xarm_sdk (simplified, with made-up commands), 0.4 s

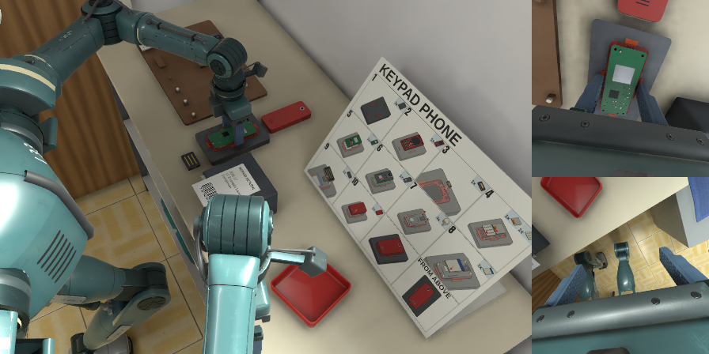R 374 -182 220, 0 0 -100, 0 -100 0, 110. L 434 305 32, 0 0 -100, 28 -96 0, 51. Base. Camera 348 -430 841, 13 58 -80, 98 -21 0
right.set_servo_cartesian([374.4, -182.3, 219.6, 180.0, 0.0, 0.0])
right.set_gripper_position(850)
left.set_servo_cartesian([434.2, 304.7, 31.6, 179.8, 0.1, 16.5])
left.set_gripper_position(392)
base.move(0.0, 0.0, 0.0)

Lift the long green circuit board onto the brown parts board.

left.set_servo_cartesian([433.8, 304.9, 31.1, 180.3, -0.1, 16.5])
left.set_gripper_position(229)
